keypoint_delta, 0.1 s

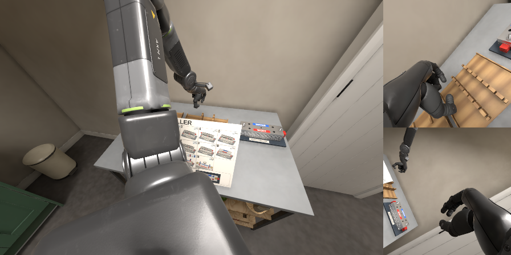R 444 118 72, 14 74 65, -40 -56 72, 14, tips 15 32 124, 24 61 126, 6 61 125, -10 40 66, -21 39 60. L 30 418 587, -1 100 -1, -51 -2 -86, 18, tips 17 -24 107, 17 -70 108, 6 -44 74, -10 -40 66, -21 -39 60. Base. Head 67 44. Camera 625, -3 71 70, 100 4 0

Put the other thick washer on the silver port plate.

R500500500500500500500500500t500500500r500500500l500500500 L431476509506501501495501496t500500500m500500499r500500499l500500500 B500500500
